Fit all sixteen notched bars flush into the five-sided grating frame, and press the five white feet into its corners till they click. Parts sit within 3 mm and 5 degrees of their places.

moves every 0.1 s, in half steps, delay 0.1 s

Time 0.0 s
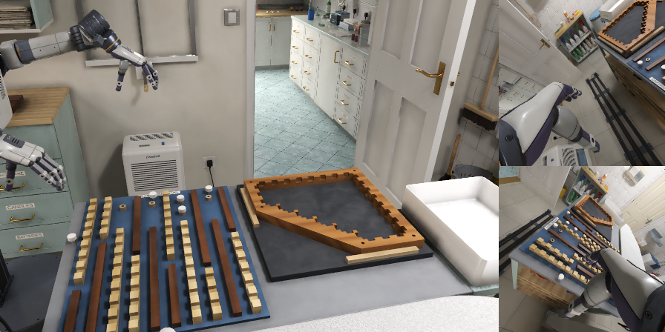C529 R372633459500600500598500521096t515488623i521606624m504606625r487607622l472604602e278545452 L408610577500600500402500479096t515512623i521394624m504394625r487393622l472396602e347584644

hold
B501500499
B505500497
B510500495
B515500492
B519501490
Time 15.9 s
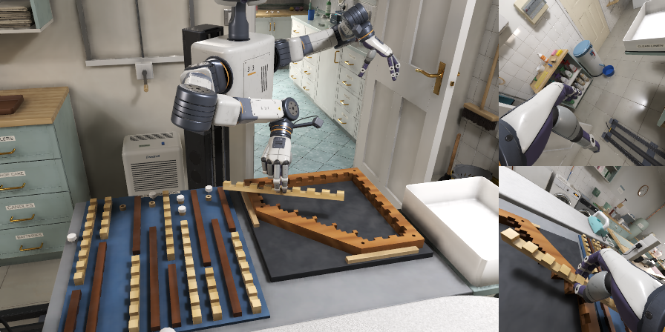C529 R526654495501597477483477404013t515534623i524562625m506561624r490542556l478542551e472590478 L616610614500600500405500531096t515512623i521394624m504394625r487393622l472396602e598591700

R568500597494464501500e631458544
R564504595494464501500e627444557
R559508588494468501500e616456567
R546518570496474501500e590472559
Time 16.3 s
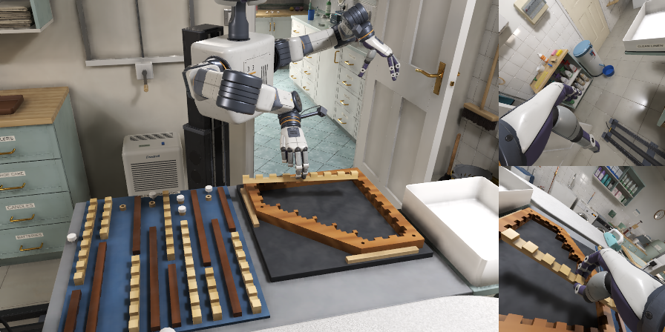C529 R539654514506596473507473404013t515534623i524562625m506561624r490542556l478542551e498582486 L616610614500600500405500531096t515512623i521394624m504394625r487393622l472396602e598591700

R529526544498484500500e562488543
R513524520500490500500e532500523
R503514508e511504508
hold
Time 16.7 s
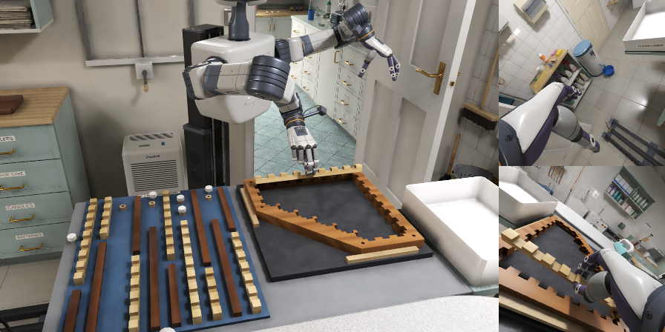C529 R546659524509595472520470407013t515534623i524562625m506561624r490542556l478542551e512579496 L616610614500600500405500531096t515512623i521394624m504394625r487393622l472396602e598591700

hold
hold
R500502500
R500508500498498498500
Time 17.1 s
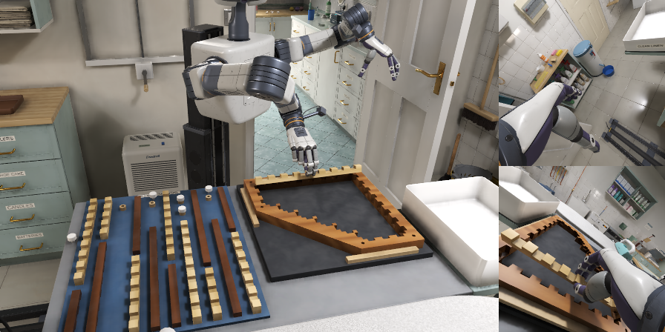C529 R546659524510596472521471407013t515534623i524562625m506561624r490542556l478542551e512579496 L616610614500600500405500531096t515512623i521394624m504394625r487393622l472396602e598591700

R498512502
R498512502496498499500
R498510500498498498500
R500508500
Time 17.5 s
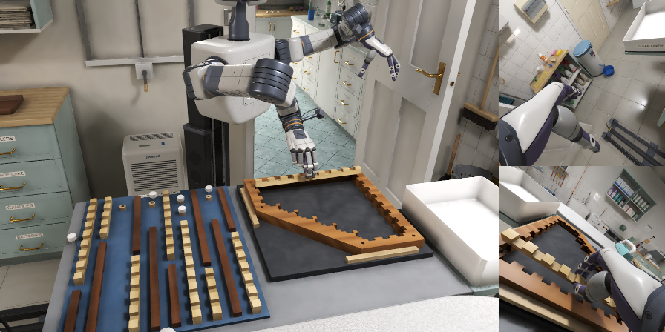C529 R546662525511595470522468408013t515534623i524562625m506561624r490542556l478542551e514581497 L616610614500600500405500531096t515512623i521394624m504394625r487393622l472396602e598591700

R498506498500500500500
R494504499498500502500
R496504499499500504500
R500506500499500506500
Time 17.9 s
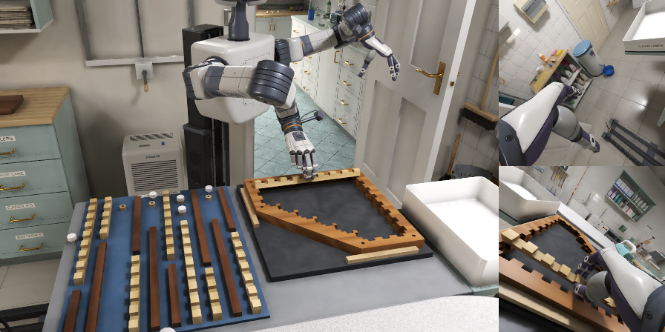C529 R546663524510595470522468408013t515534623i524562625m506561624r490542556l478542551e514582497 L616610614500600500405500531096t515512623i521394624m504394625r487393622l472396602e598591700

R502506502
R501504504
R499502508502500502500t502516495i498490497m500492497r500501500
R499500508506500501500
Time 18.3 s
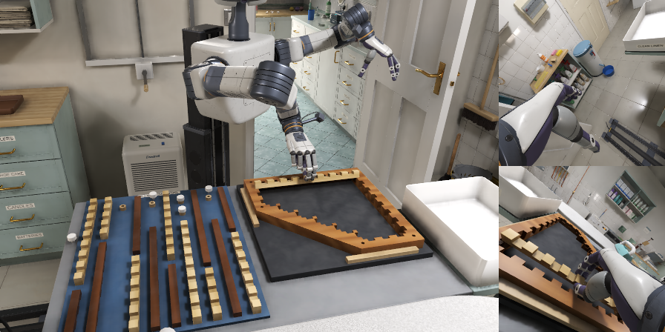C529 R546664525508595470523469408013t515533624i524561625m506561624r490542556l478542551e515582497 L616610614500600500405500531096t515512623i521394624m504394625r487393622l472396602e598591700

R500500500519500503500
R501500494532500507500
R502502489536500508500
R502506489532500507500e440492467
